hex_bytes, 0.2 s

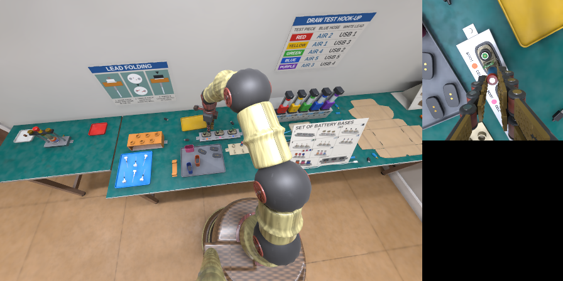R -8 835 583, 0 100 0, 28 0 96, 15. Base. Camera 930, 0 86 51, 100 0 0

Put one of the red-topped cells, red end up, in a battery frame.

7FE7FA867800800800F07800800800
